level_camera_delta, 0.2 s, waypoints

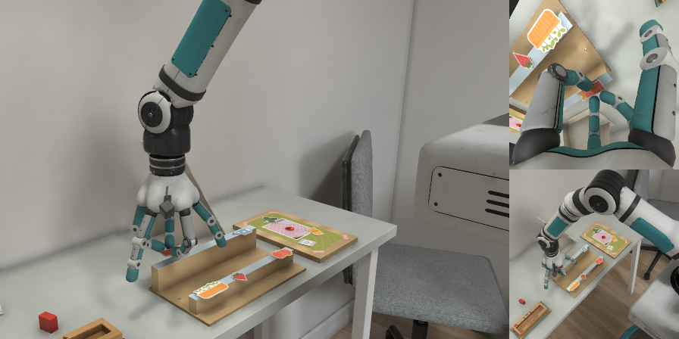R -142 378 763, -1 100 0, -71 0 71, 19, tips 0 -18 133, 94 -31 143, 10 14 133, -10 14 133, -94 -30 143. Base. Camera 451, 1 28 96, 100 -2 0

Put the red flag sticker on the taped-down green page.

R500500499500500500485t500505496i500500500m499498498r500497498l500500500 B500500500
